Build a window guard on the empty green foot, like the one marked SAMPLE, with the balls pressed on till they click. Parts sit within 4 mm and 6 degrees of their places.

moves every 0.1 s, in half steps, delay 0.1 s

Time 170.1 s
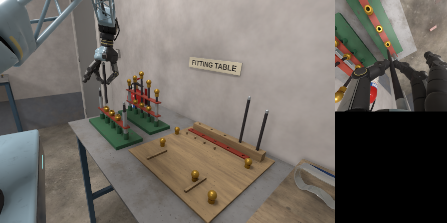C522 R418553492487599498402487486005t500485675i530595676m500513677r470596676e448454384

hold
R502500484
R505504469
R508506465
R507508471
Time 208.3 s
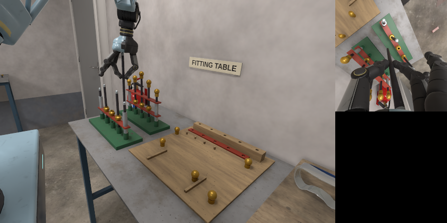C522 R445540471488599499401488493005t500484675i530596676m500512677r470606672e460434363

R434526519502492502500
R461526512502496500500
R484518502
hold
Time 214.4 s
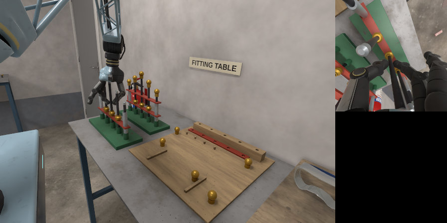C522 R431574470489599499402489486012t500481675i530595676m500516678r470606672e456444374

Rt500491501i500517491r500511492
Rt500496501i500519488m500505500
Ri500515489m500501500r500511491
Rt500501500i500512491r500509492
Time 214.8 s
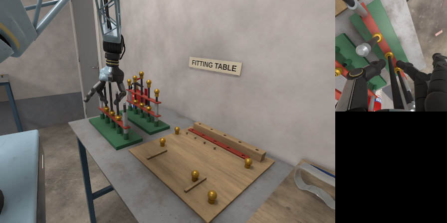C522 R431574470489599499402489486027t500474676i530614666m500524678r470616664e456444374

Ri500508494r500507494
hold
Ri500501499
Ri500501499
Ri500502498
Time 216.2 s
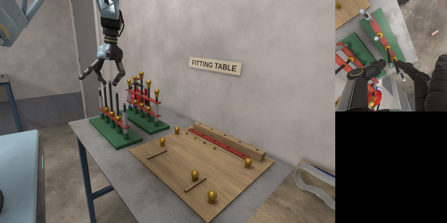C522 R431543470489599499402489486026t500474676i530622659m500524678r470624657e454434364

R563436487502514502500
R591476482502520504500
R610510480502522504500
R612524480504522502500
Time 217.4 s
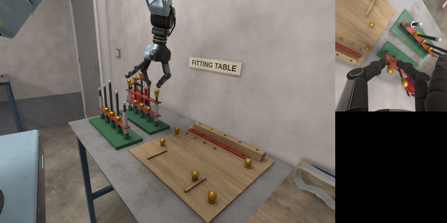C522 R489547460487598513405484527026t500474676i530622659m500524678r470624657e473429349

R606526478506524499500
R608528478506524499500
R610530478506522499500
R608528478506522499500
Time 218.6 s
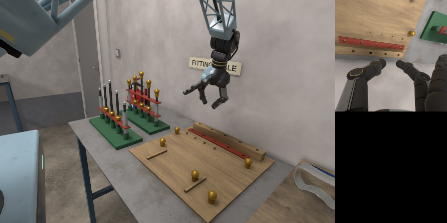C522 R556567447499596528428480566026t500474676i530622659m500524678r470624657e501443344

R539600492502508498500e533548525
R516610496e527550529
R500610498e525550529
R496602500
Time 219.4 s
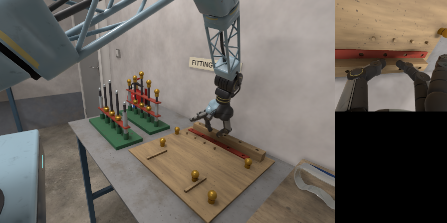C522 R561600446501596529431480569026t500474676i530622659m500524678r470624657e511459352

hold
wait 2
R500514502
R500526504
R500530504
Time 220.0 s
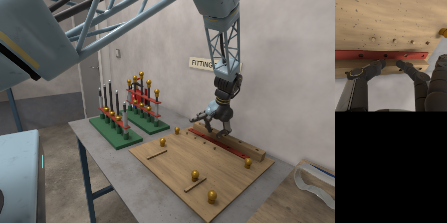C522 R561601446501596529431480569026t500474676i530622659m500524678r470624657e512460352

R500520504500498500500
R498516500
R498514500
R500510500
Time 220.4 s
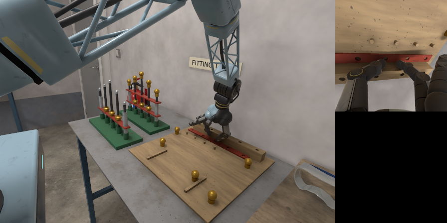C522 R561606447501596529430480569026t500474676i530622659m500524678r470624657e513464354

hold
hold
Rt500498501
hold
Rt500497502
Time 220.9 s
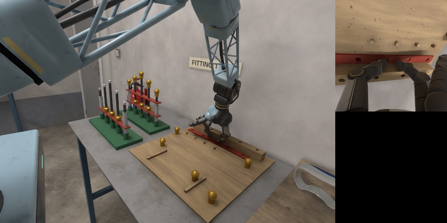C522 R562607447501596529430480569024t500477675i530622659m500524678r470624657e513464354

R493504507
R482504518t500496502
R471504529
R464506538
R464502540t500499500
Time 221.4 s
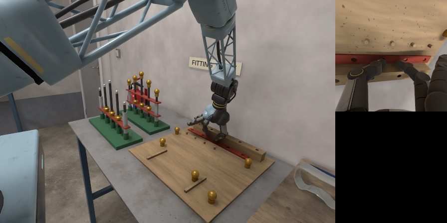C522 R559607450501596529430480569026t500474676i530622659m500524678r470624657e511464356

R462502542
R462504542t500501500
R460504542t500502500
R462504540
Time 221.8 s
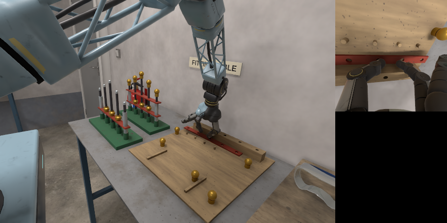C522 R551607459501596529430480569028t500473676i530622659m500524678r470624657e506466363

R466504538t500503499
R475502527
R485502514
hold
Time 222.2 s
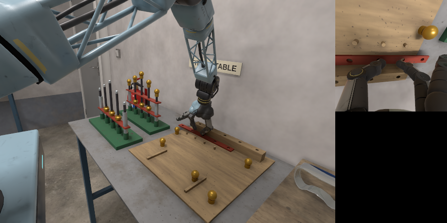C522 R545607465501596529430480569026t500474676i530622659m500524678r470624657e503466366

Rt500502500
hold
hold
hold
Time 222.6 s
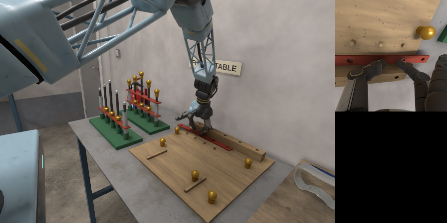C522 R545607465501596529430480569025t500475676i530622659m500524678r470624657e503467367

hold
hold
R487502513
R475502529e477506525
R462502540t500500499e469508531
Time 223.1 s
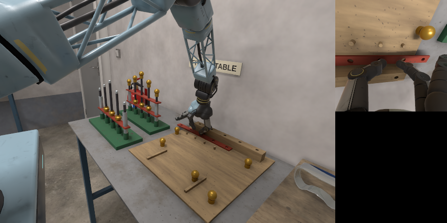C522 R544607466501596529430480569026t500475676i530622659m500524678r470624657e501467368

R461504544t500501499e471512529
R462502542e475514527
R462502542t500502500e477514525
R459502545
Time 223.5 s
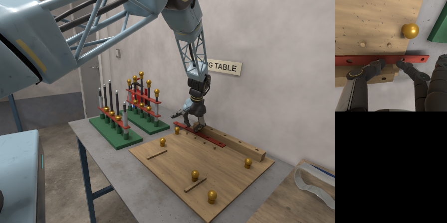C522 R537607473501596528430480569027t500473676i530622659m500523678r470624657e496468373

R460502542
R464498538
R469490533t500503499
R482474522
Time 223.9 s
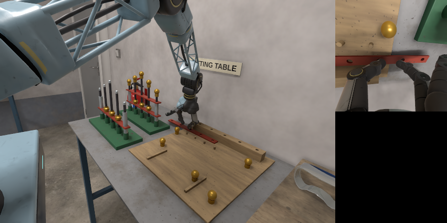C522 R530607481501596528430480569027t500474676i530622659m500524678r470624657e491471378

R493462509
R500468500t500500501
Rt500499501
hold
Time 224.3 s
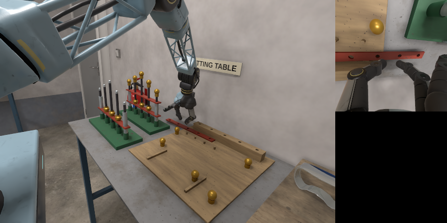C522 R527601484501596529430480569024t500476675i530622659m500524678r470624657e489468378

hold
hold
R500498500
hold
hold
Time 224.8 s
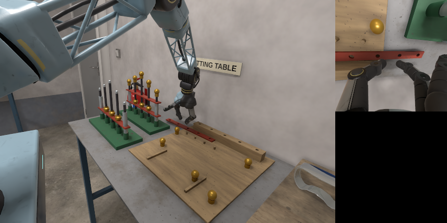C522 R527601484501596529430480569025t500475676i530622659m500524678r470624657e489468377

R500482500
R500462500
R502438500
R502430498500498500500
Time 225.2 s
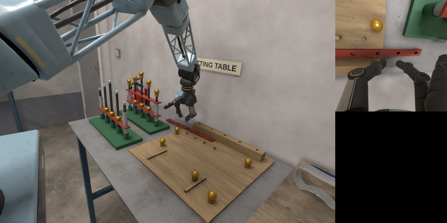C522 R527595484501596529430480569025t500475676i530622659m500524678r470624657e488465376

R502438500
R500456498498498500500
R500476500
hold
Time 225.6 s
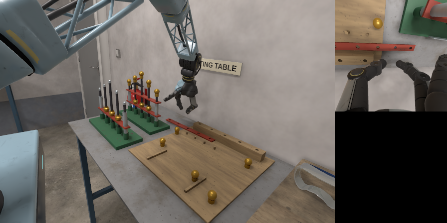C522 R527585484500596529429480568025t500475676i530622659m500524678r470624657e487460373

hold
hold
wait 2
R500502500
hold
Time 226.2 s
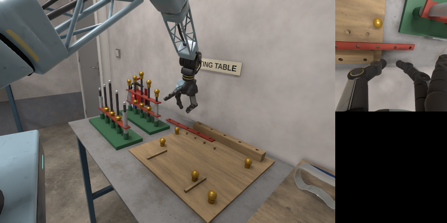C522 R527585484500596528429480568025t500475676i530622659m500524678r470624657e487460373

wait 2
Rt500499500
Rt500490503m500509503
Rt500468507m500531506
Rt500447504m500550503
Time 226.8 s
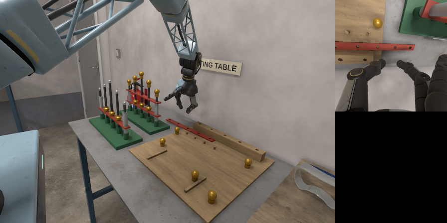C522 R527585484500596528429480568047t500465680i530622659m500535682r470624657e487460373

Rt500444497m500554497
Rm500537494
Rt500477493m500519495
hold
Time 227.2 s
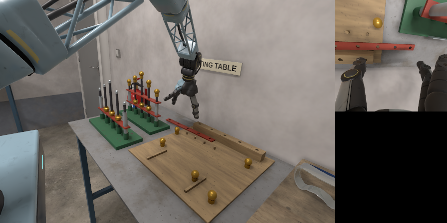C522 R527585484500596528429480568152t500411678i530622659m500588679r470624657e487460373

Rt500495498
R500496498t500500499i500503498m500499500
R500476498t500505500m500495500
R500452498500498500500t500508500m500492500
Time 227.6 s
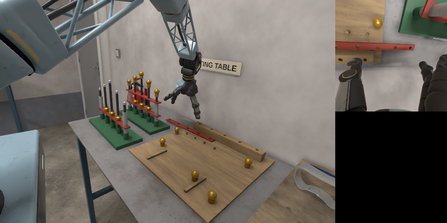C522 R527584484500596528429480568152t500410676i530623658m500588679r470624657e487459373

R502420500500490500500t500510499m500491499
R504402498498482500500t500510499m500490499
R508402497496472500500t500509499m500490499e506478479
R508418495494466501500t500507500m500490500
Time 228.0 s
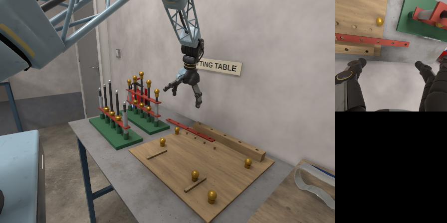C522 R528566484497596527422481559129t500422676i530625657m500574678r470624657e487453368

R506440497492462503500t500506500m500490500
R508456495492462501500t500506500m500489500
R510468495494462501500t500507499m500489500
R508476495494460501500t500508499m500489500
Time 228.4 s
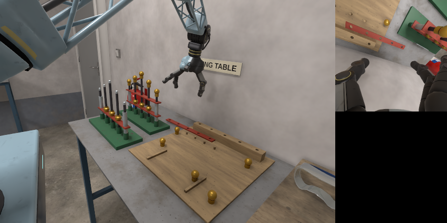C522 R529556483491597521409483537108t500429676i530625657m500561678r470624657e491455367

R508484497494460501500t500508500m500489500
R508490497494462499500t500508500m500489500
R504490498494462497500t500509500m500489495
R504490496494462497500t500509500m500489490
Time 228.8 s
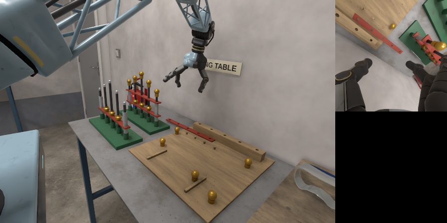C522 R530553482487598515402485514089t500437676i530625657m500549678r470624657e494459368

R506492495494462499500t500510500m500489486
R508492495494462499500t500509500m500490487
R508492495494460497500t500509497m500496492
R504494498495460494500t500510492m500496497
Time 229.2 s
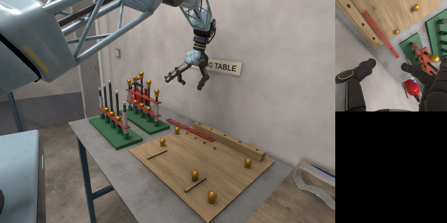C522 R532551481485599507402486488063t500448676i530625657m500534662r470624657e495465371

R504502498495462494500t500511487
R506512495495462494500t500511485
R505528493495462494500t500510489
R506544495495462494500t500506500i500498502m500493498r500498502
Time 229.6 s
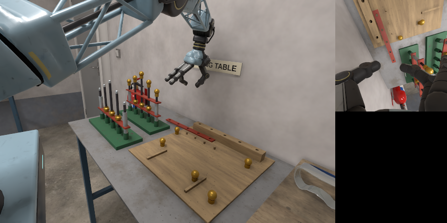C522 R533552480488599500408489461046t500463661i530625657m500532660r470624657e495470374

R504570496498462496500t500495505i500501500m500499500r500500499
R506592495498466496500t500497499
R504610496498474496500t500501497m500503501r500501499
R502614498500482496500t500502498i500499501m500498499r500503497
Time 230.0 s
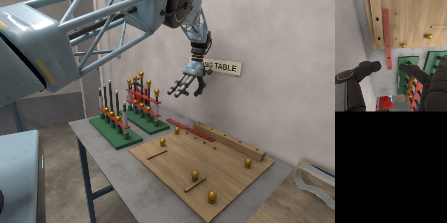C522 R534570479492600495422490438043t500464659i530625657m500530660r470621661e497478378

R500616498500488496500t500507498i500497503m500488495r500501499
R502614498500492498500t500501499i500501499m500501500r500504497
R502612500t500503498i500501499m500500501r500504496
R500606500t500499500m500507503r500504496
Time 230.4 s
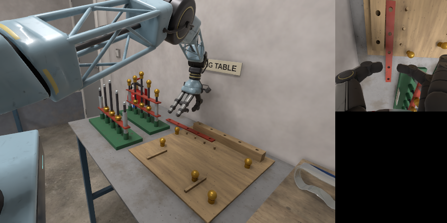C522 R534594479493600493426491433036t500467658i530624658m500527659r470622659e499488381

R500582500502500500500m500504501
R500556500t500499500
R500528500
R500510498
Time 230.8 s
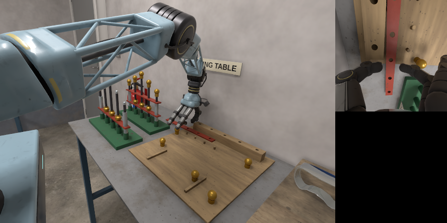C522 R534607479493600494426491433040t500467658i530624657m500531660r470624657e500495383

hold
hold
hold
R500514500
R498530500
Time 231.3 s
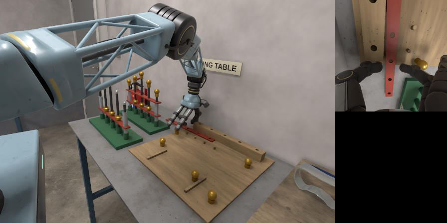C522 R534607479493600494426491433041t500467658i530624657m500531660r470624657e500495383

R498540500
R498534500
R500518498
hold
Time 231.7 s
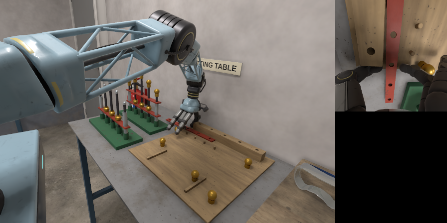C522 R534614479494600494426491433041t500467657i530624657m500531660r470624657e500499384

Rt500500501
R500504498
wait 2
Rt500504501m500497500
Rt500505501m500495500
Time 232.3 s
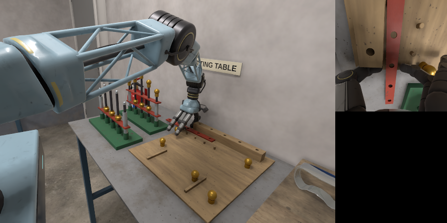C522 R534614479494600495426492433039t500468657i530624657m500530660r470624657e500499384

Rm500495500
Rt500503500m500495500
Rt500503500m500495500
R498502498m500495500
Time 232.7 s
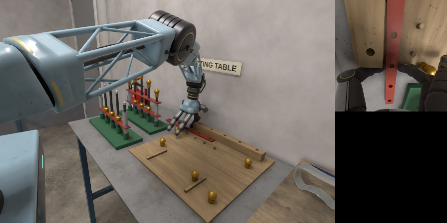C522 R534614479494600495426492433030t500472657i530624657m500525660r470624657e500499384

Rt500503500m500499500
Rt500503501m500501500
Rt500504501m500501500
hold
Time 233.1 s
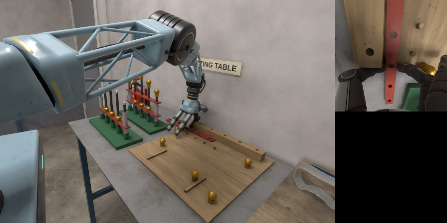C522 R534614479494600494426492433025t500475658i530624657m500523660r470624657e500499384

Rt500504500
Rt500499500m500499500
Rt500501499i500498501m500495498r500498502
Ri500497503r500495504
Rt500502499i500495504m500495498r500494505
Ri500495504r500495504
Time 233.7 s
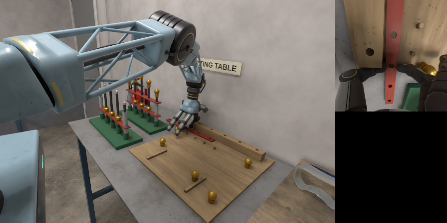C522 R534614479494600494426492433023t500476657i530623658m500523660r470622659e500499384

Ri500498502
Rr500498502
hold
hold
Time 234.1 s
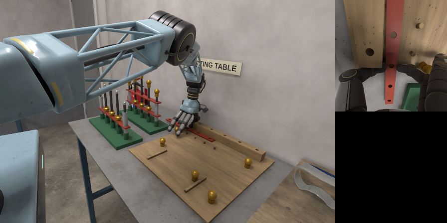C522 R534614479494600494426491433023t500477657i530617664m500522660r470618663e500499384

R500500500
hold
hold
R500498500
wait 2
Rt500503499m500494498r500499501
R500498500t500504499i500499500r500498501
Rt500504498m500493497
R500498500t500505498m500492497r500499501
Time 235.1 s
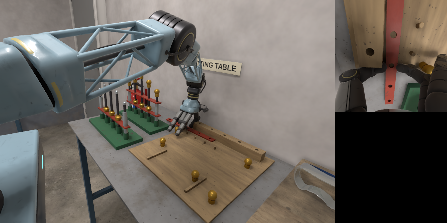C522 R534614479494600494426491433022t500477658i530617664m500522660r470615665e500499384

Ri500502498m500491496r500497502
R500496500t500506497m500490495
Rt500507497i500504497m500489495r500498501
Ri500504497m500488495r500497502
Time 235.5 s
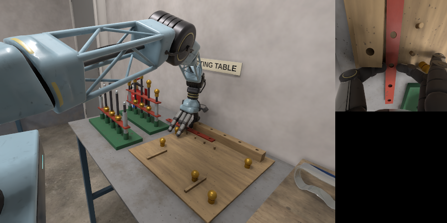C522 R534614479493600494426491433022t500477658i530612667m500522660r470612667e500499384

Rt500508496m500487494r500497502
R502496498
R502494498t500509495i500502499m500485492r500497502
R500490500
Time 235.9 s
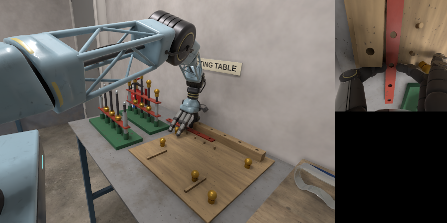C522 R534614479493600494426491433022t500477658i530613667m500522661r470609669e500499384

R500482500t500510495i500500499m500484492r500497502
R500476500t500511495i500499500m500483491r500497502
R500470498t500511494i500496503m500482490r500497502
R500460500t500512494i500492505m500481490r500497501
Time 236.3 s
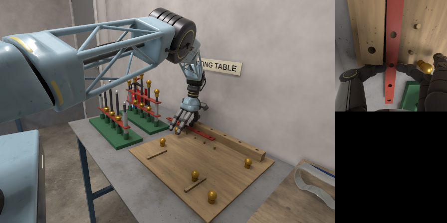C522 R534610479493600494426491433022t500477659i530613667m500522661r470606671e500497383

R500462500
Rt500513493i500496502m500480489r500497501
Rt500514492i500496502m500479488
Ri500495503r500497502
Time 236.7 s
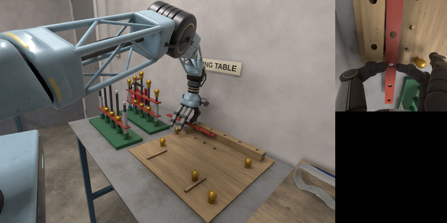C522 R534606479493600494426491433021t500477659i530605671m500522661r470602672e500494382

hold
Rt500515491i500495502m500477487r500497502
hold
Rt500516490i500497501m500476486r500497501
Ri500498501r500497501
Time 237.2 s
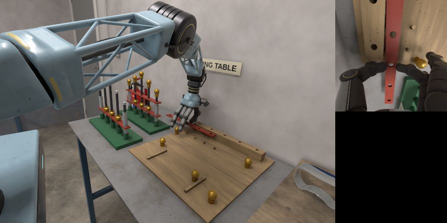C522 R534606479493600494426491433021t500477659i530598675m500522661r470597675e500494382

R500492500
R500474500i500498501r500498501
R500448500
R500418498
R500398498
